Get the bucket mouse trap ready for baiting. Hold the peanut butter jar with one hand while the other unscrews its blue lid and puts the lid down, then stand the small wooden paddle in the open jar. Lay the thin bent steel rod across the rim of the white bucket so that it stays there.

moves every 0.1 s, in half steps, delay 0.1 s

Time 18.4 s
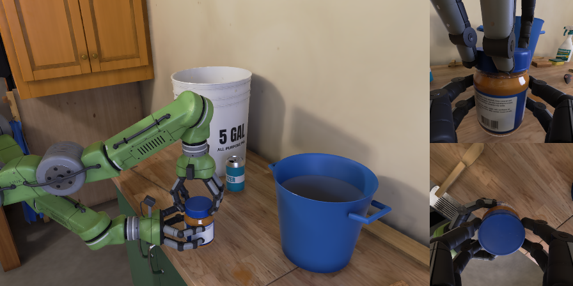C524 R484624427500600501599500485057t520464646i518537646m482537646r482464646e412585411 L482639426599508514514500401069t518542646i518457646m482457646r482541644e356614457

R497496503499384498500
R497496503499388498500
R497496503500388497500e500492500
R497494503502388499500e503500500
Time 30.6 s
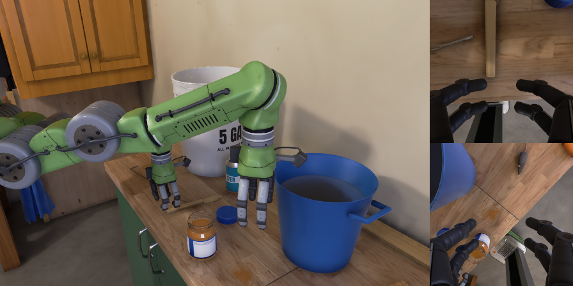C524 R516603391500600500471500404074t518455646i518545646m482545646r482455646e440559396 L457648467499600500545500411036t518526631i518474630m482474631r482526631e379589476

L527534542500502497500t500501500i500501500m500501500r500499500e531474518
L515542524t500499499i500506498m500506498r500494498
L503542510t500501501i500499501m500499501r500501501
L497538503t500498500i500503500m500503500r500497500
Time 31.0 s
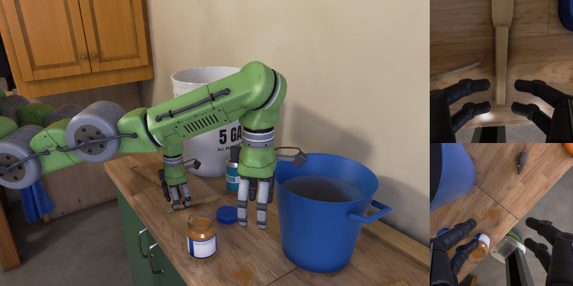C524 R516603391500600500471500404074t518455646i518545646m482545646r482455646e440559396 L462656475499600500544500410030t518524630i518478629m482478629r482522629e385584480

L496528501t500500501i500498502m500498502r500503502
L496516501i500498501m500498501r500502501
L496508501
hold
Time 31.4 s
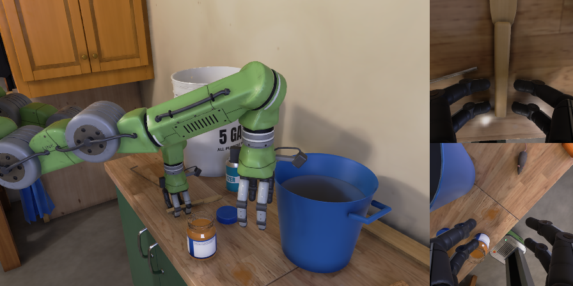C524 R516603391500600500471500404074t518455646i518545646m482545646r482455646e440559396 L463662475500600500544500410031t518524631i518477630m482477631r482523631e386585480

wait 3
L494498499
L493498498m500499500
hold
hold
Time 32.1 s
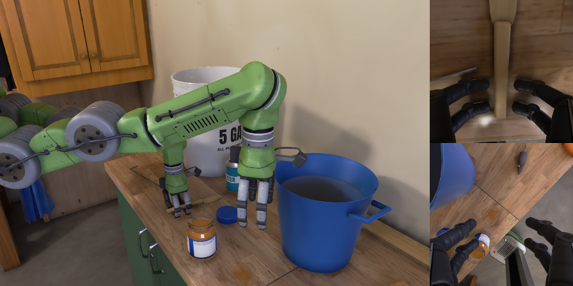C524 R516603391500600500471500404074t518455646i518545646m482545646r482455646e440559396 L463662475500600500544500410032t518524631i518476630m482476631r482523631e386585480

hold
hold
L494500502
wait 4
Lt500495500i500505500m500505500r500495500
hold
Lt500496500i500505500m500505500r500495500
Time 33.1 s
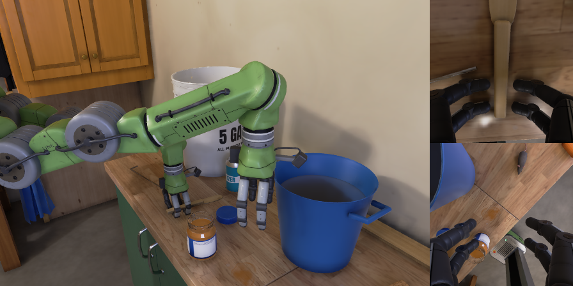C524 R516603391500600500471500404074t518455646i518545646m482545646r482455646e440559396 L462662475500600500544500410027t518521631i518478630m482478630r482522630e386586480

L494500499t500498500i500505500m500505500r500495500
Lt500498500i500505500m500505500r500495500
Lt500498500i500505500m500505500r500495500
Lt500497500i500505500m500504500r500495500
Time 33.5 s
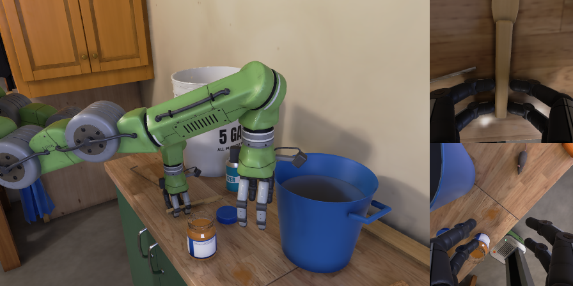C524 R516603391500600500471500404074t518455646i518545646m482545646r482455646e440559396 L462662475500600500544500410017t518518630i518484630m482484630r482516630e386586480

Lt500496500i500500501m500499500r500501500
Lt500499499i500503498m500504498r500496498
Lt500496497i500509495m500510495r500490495
Lt500492495i500515492m500515492r500485492
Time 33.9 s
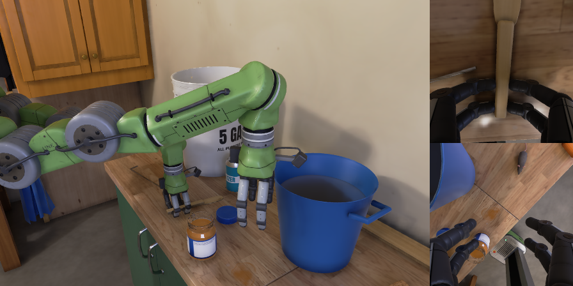C524 R516603391500600500471500404074t518455646i518545646m482545646r482455646e440559396 L462662475500600500544500410015t518516630i518486630m482485630r482515630e386586480

Li500514492m500515492r500485492
hold
hold
L496490501
L496480501
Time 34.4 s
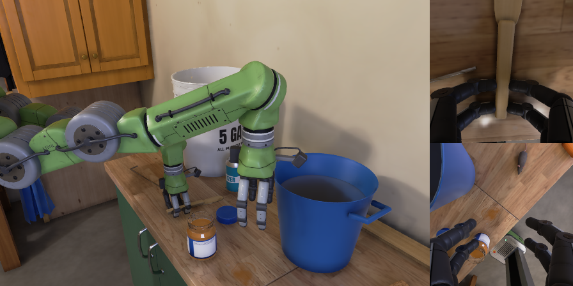C524 R516603391500600500471500404074t518455646i518545646m482545646r482455646e440559396 L462663475500600500544500410013t518516630i518487630m482486630r482515630e386586480

L497466500500498497500
L497456497502492496500
L504454492502482490500
L514460488502470483500
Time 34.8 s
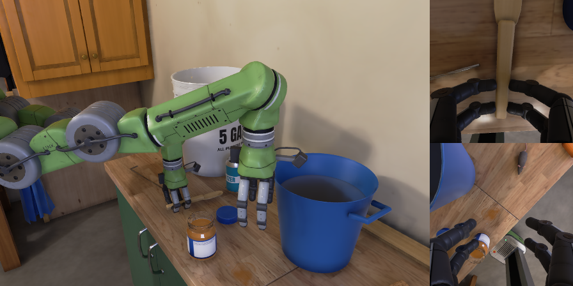C524 R516603391500600500471500404074t518455646i518545646m482545646r482455646e440558396 L463657475502600500546500411013t518516630i518487630m482486630r482515630e384586479

L528472487502454475500
L540480485500444469500
L547484482496440464500
L551482480491438461500
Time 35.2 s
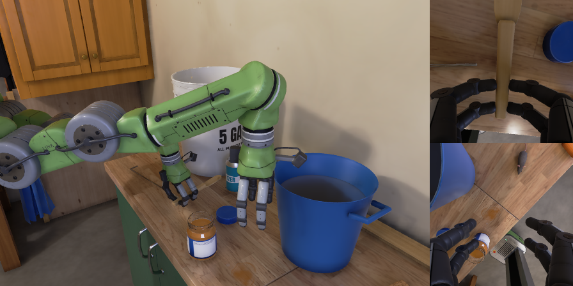C524 R516603391500600500471500404074t518455646i518545646m482545646r482455646e440558396 L469650472518598504570491429013t518516630i518487630m482486630r482515630e381590477

L550476479485438460500
L548470476481440459500
L544464474477444457500
L539458472471446456500
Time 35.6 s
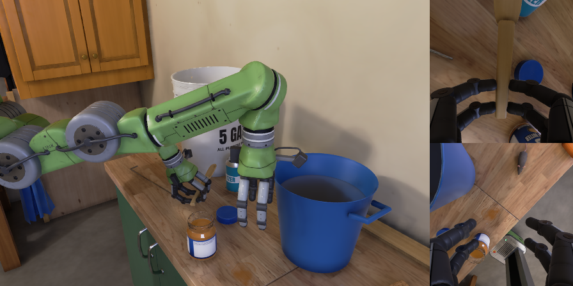C524 R516603391500600500471500404074t518455646i518545646m482545646r482455646e440558396 L482646467542590509587463468013t518516630i518487630m482486630r482515630e379595474

L535452471465448459500
L533448467463452458500
L527446467457454458500
R496498501 L520442468453458459500
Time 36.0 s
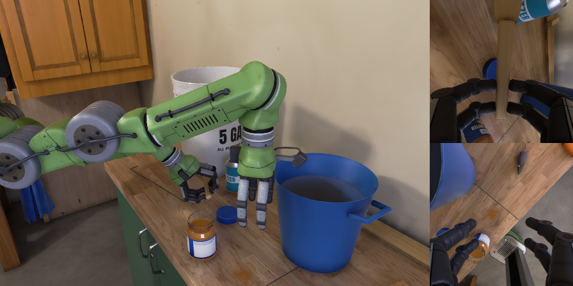C524 R516603391500600500471500404074t518455646i518545646m482545646r482455646e440558396 L491636461564576509575435513013t518516630i518487630m482486630r482515630e375599471

L513436466450462459500
L507432465448466460500
L502428462441470461500
L498428460440474462500
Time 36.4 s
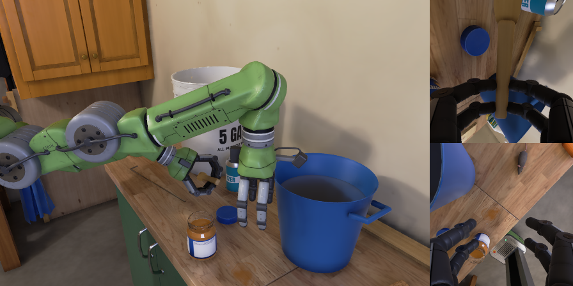C524 R516603391500600500471500404074t518455646i518545646m482545646r482455646e440558396 L495622453582557506544430556013t518516630i518487630m482486630r482515630e371604468

L490430464439478465500
L485432466438484466500
L477432470439488468500
L473430471439492470500
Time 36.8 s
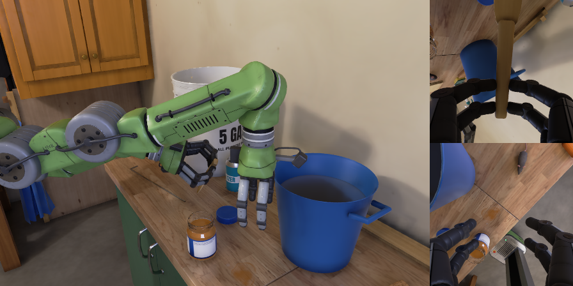C524 R516603391500600500471500404074t518455646i518545646m482545646r482455646e440558396 L495606445594535500517455588013t518516630i518487630m482486630r482515630e366609467

L472430469440496472500
L472436469441498473500
L473448471445500478500
L477464475453502482500
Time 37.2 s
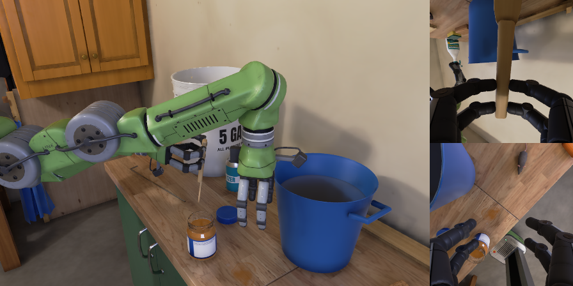C524 R516603391500600500471500404074t518455646i518545646m482545646r482455646e440558396 L489592438599514493508495600013t518516630i518487630m482486630r482515630e360613466

L484476484467502486500
L489486491480502491500
L492494496491502495500
hold
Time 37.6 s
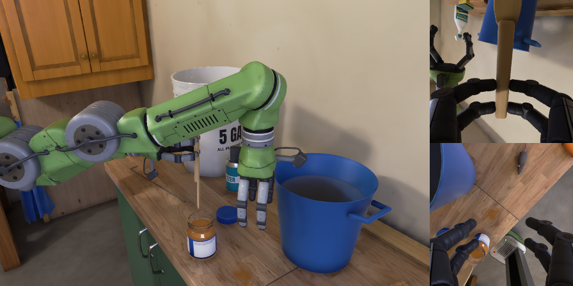C524 R516603391500600500471500404074t518455646i518545646m482545646r482455646e440558396 L486586434599501490510520597013t518516630i518487630m482486630r482515630e358616466

hold
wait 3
L498498501
hold
L498498501
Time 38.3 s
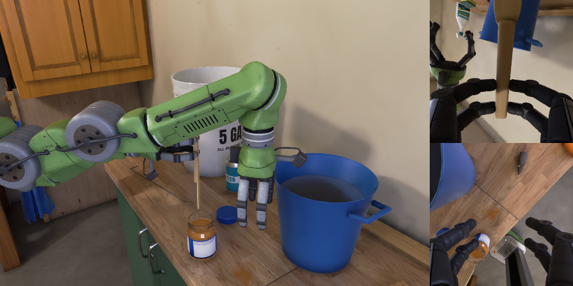C524 R516603391500600500471500404074t518455646i518545646m482545646r482455646e440559396 L486586433599500489510521597013t518516630i518487630m482486630r482515630e357616466

hold
hold
L497504503t500494497i500512494m500512494r500487493
L495512504497500500500t500496498i500509496m500509496r500489495
L497526505496500501500t500497499i500507497m500507497r500492496
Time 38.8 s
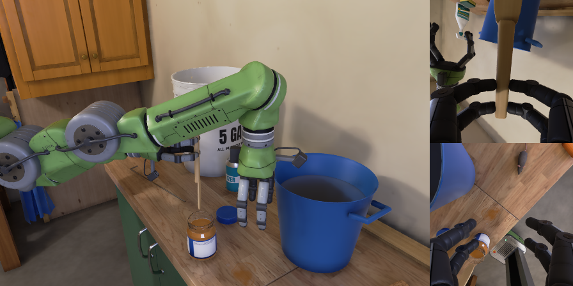C524 R516603391500600500471500404074t518455646i518545646m482545646r482455646e440559396 L486587434599500489510521597013t518516630i518487630m482486630r482515630e357616466

L498538510496500501500t500498499i500505497m500506497r500493497
L498550510494500499500t500499499i500504498m500505498r500494498
L498556510494500499500i500503498m500504498r500495498
L497556505493500501500i500503499
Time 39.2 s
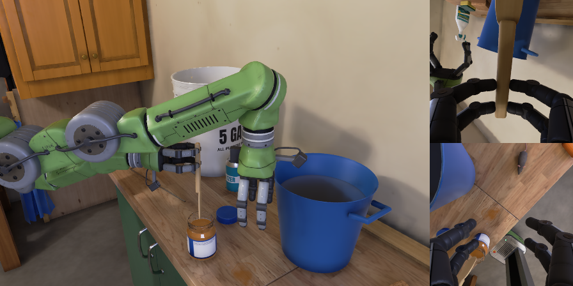C524 R516603391500600500471500404074t518455646i518545646m482545646r482455646e440559396 L487596435599500489510525596014t518517630i518487630m482485630r482515630e355618468

L495554504493500501500i500502499m500503499r500496498
L496554501492500499500t500499500
L496552498490500501500
L497550497491500502500
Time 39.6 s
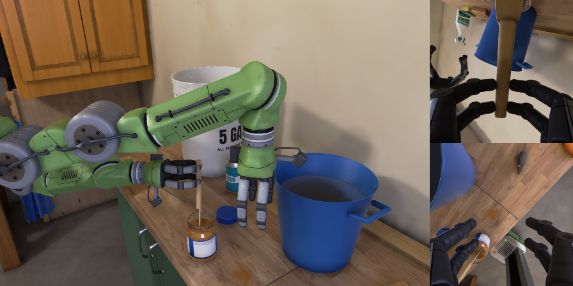C524 R516603391500600500471500404074t518455646i518545646m482545646r482455646e440559396 L486608436599500489510531595015t518517630i518486630m482485630r482515630e353621469

L496546498493500501500i500502499
L496540498r500497498
L496532498497500500500
L496522498
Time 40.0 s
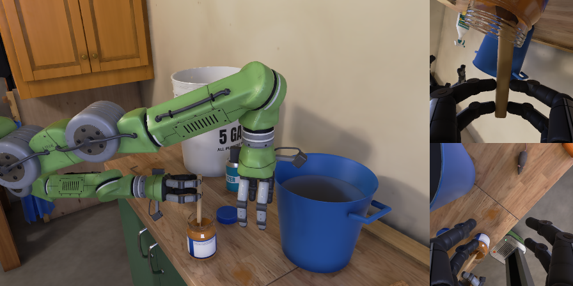C524 R516603391500600500471500404074t518455646i518545646m482545646r482455646e440559396 L486618435599500489510535593015t518517630i518486630m482485630r482515630e351622469

L496514498
L497508500
L497504500
hold
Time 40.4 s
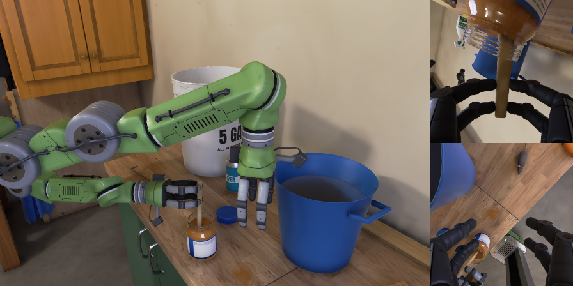C524 R516603391500600500471500404074t518455646i518545646m482545646r482455646e440559396 L486621435599500489510535593015t518517630i518486630m482485630r482515630e351622469

hold
hold
hold
hold
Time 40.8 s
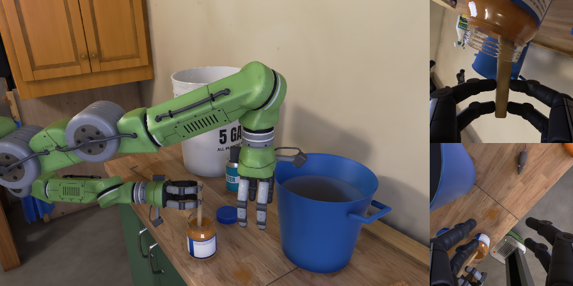C524 R516603391500600500471500404074t518455646i518545646m482545646r482455646e440559396 L486621435599500489510535593015t518517630i518486630m482485630r482515630e351622469

hold
hold
hold
hold
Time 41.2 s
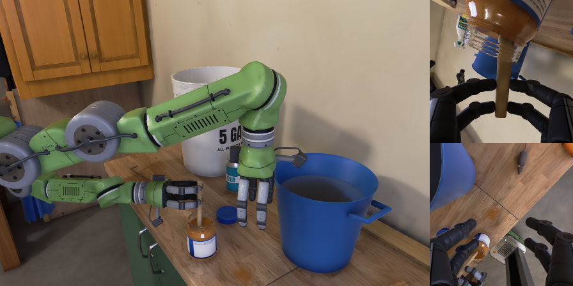C524 R516603391500600500471500404074t518455646i518545646m482545646r482455646e440559396 L486621435599500489510535593015t518517630i518486630m482485630r482515630e351622469

hold
hold
hold
hold
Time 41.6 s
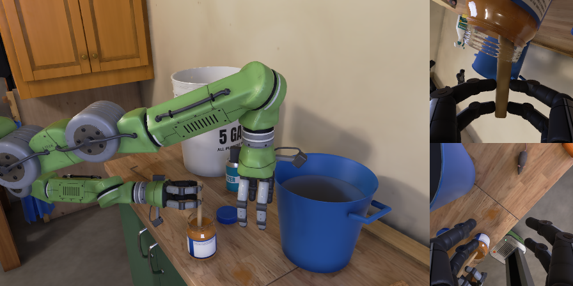C524 R516603391500600500471500404074t518455646i518545646m482545646r482455646e440559396 L486621435599500489510535593015t518517630i518486630m482485630r482515630e351622469

hold
hold
hold
hold
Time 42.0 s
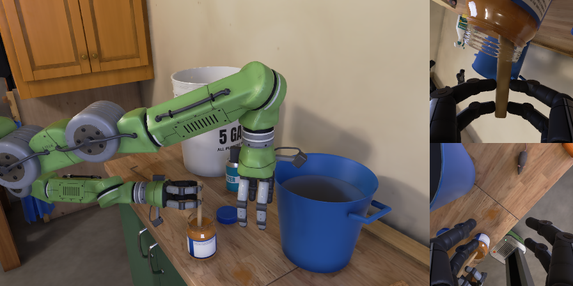C524 R516603391500600500471500404074t518455646i518545646m482545646r482455646e440559396 L486621435599500489510535593015t518517630i518486630m482485630r482515630e351622469

hold
hold
Lm500503498r500497499
Li500501500
